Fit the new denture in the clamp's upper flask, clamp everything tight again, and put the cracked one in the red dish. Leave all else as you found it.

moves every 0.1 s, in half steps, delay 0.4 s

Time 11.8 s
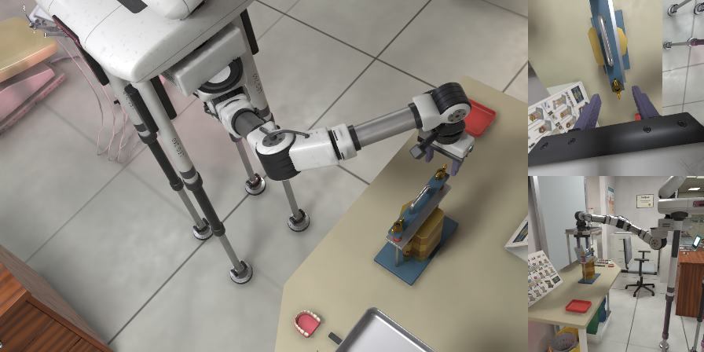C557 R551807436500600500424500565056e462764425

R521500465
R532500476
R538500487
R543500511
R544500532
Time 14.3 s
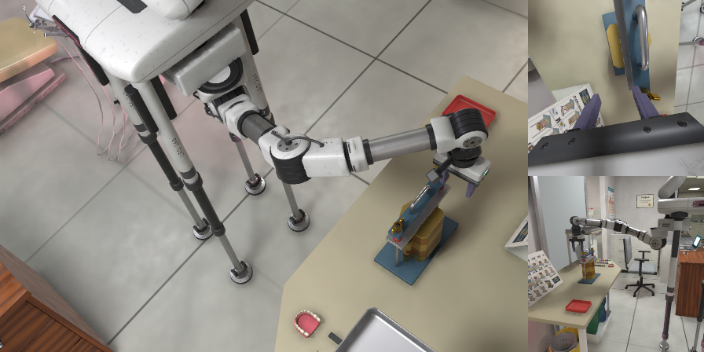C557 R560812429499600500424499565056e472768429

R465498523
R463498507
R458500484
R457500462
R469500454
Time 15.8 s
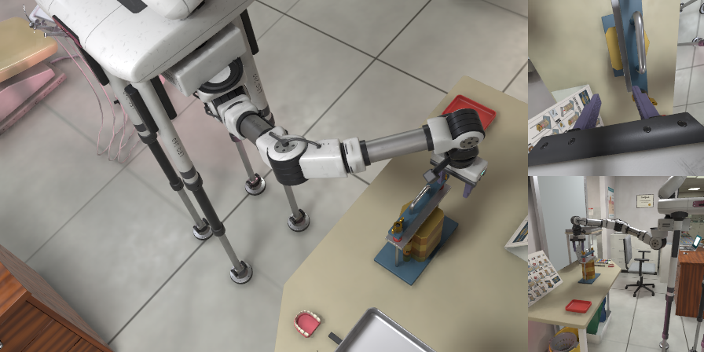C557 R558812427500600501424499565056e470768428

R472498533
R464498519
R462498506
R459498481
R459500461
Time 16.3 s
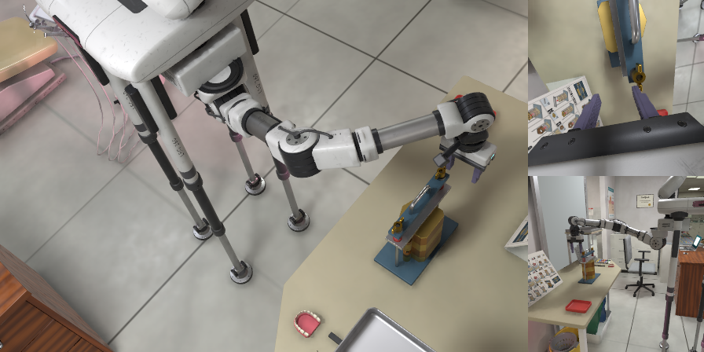C557 R561812437500600500424500565055e471767429

R470500452
R490500455
R514500462
R529500469
R537500483
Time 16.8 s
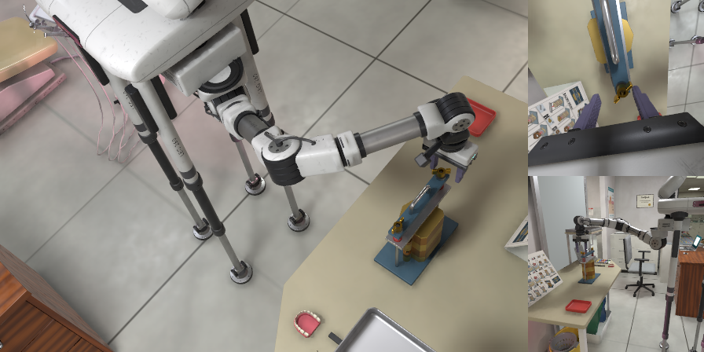C557 R551811434500600500424500565056e461766424

R539500499
R541500522
R540500540
R527500547
R509500543
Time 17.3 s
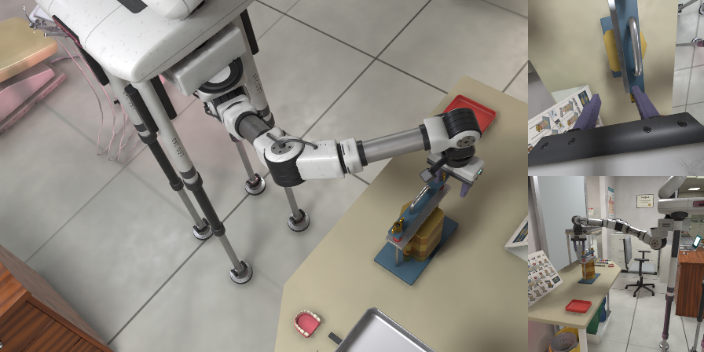C557 R556811427500600501424499565056e468768427

R484500536
R468500531
R463500517
R464498504
R468502506
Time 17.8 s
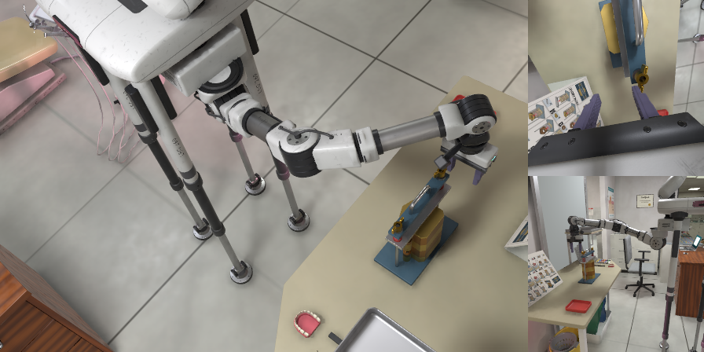C557 R562811436500600500424500565055e472767430

R474504512
R478506501
R482506489
R488506487
hold
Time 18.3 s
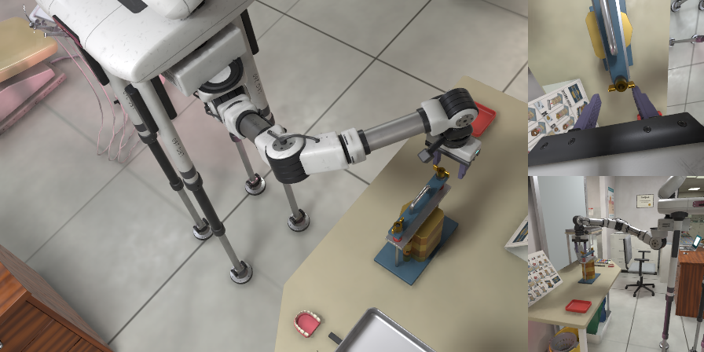C557 R554812440500600500424500565056e464766425

hold
hold
R499500498500500500474
hold
R500500500
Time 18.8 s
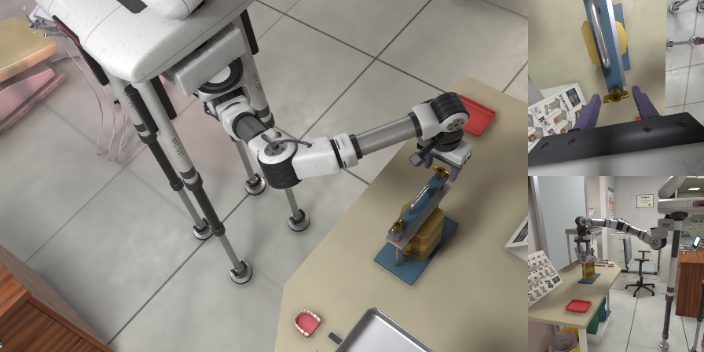C557 R551813439500600500424500565056e462766424

hold
hold
hold
R500500500500476500500
R500498500500434500500
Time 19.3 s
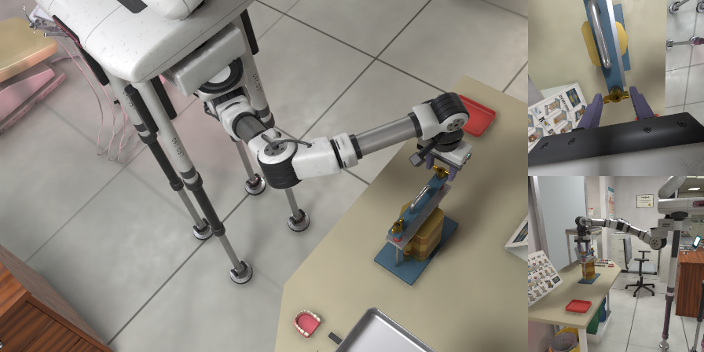C557 R550813438500600500424500565043e462766424

R500498503500402500500
R500498503501392502500
R500496503501390502500
R500496503501390502500
R498496501501390502500
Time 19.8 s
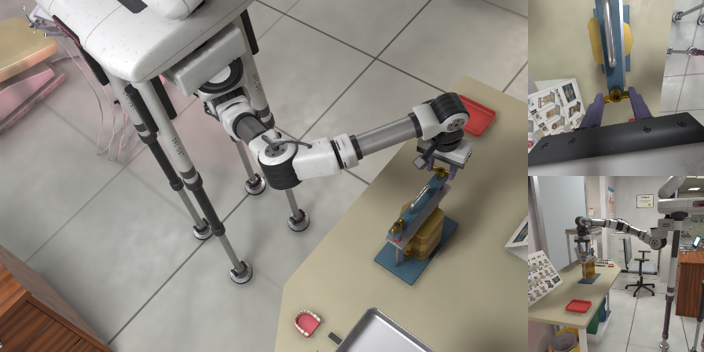C557 R551813438500600500408500540043e462768423

R497496502501390502500
R497494502501388502500
R497494502501388502500
R497494502501414502500
R498498501500456500500
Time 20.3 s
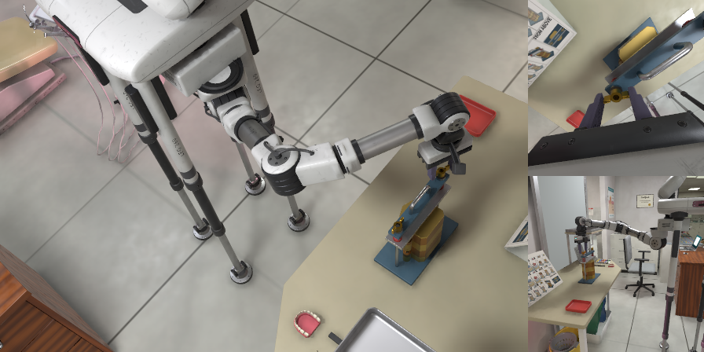C557 R551812438500600500416500445043e463772422

hold
hold
R498498501
R497494502500504503500
R494488505500512503500
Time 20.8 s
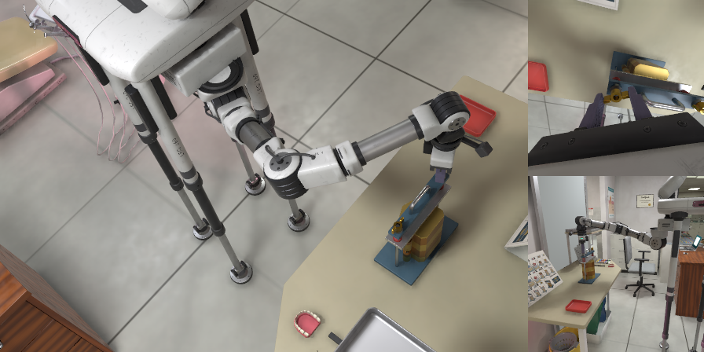C557 R551812438501600500472500404043e464774422

R488484511501520502500
R480498520500530500500
R470516530500538500500
R461534538500540500500
R459542542502540499500
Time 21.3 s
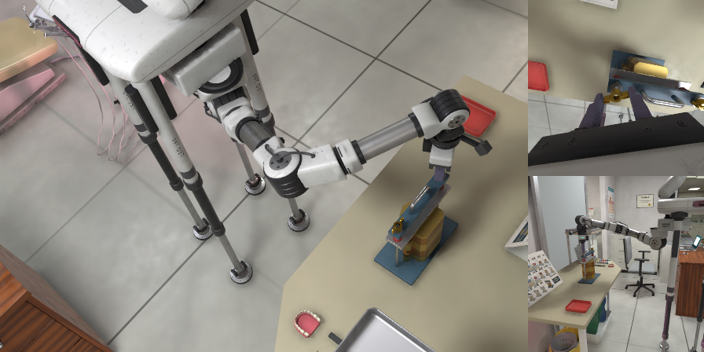C557 R549810439500600500465500406043e463773422

R458550544501540502500
R460552544501540502500
R462556543501538502500
R464558539500540500500
R466560538502540499500
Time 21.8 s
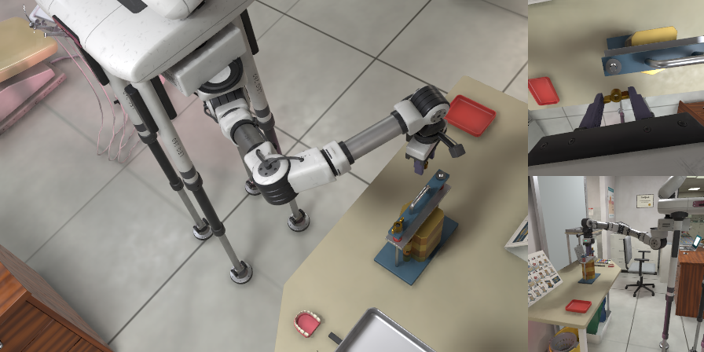C557 R540818449500600500434500424043e456775418

R469562535502540499500
R472566533501538502500
R477568529501538502500
R482570526500540500500
R485574521500540500500
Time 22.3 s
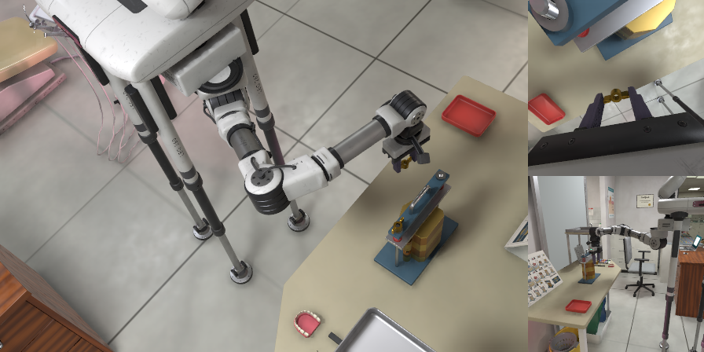C557 R531834459500600500412500453043e451780415

R493576515500540500500
R499576508500540500500
R502574503500538500500
R504570499500538500500
R503560498500534500500
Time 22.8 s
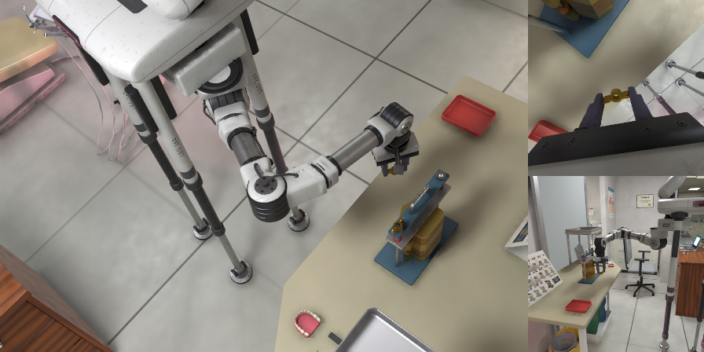C557 R526853465500600501401500487043e452787414

R502546499500526500500
R502532499500514500500
R500522500500506500500
hold
hold
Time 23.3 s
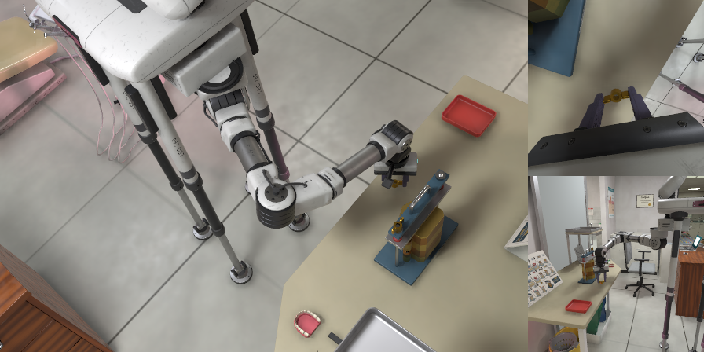C557 R527870465499600501402499518043e454795414

R500502500500500500513
hold
hold
hold
hold
hold
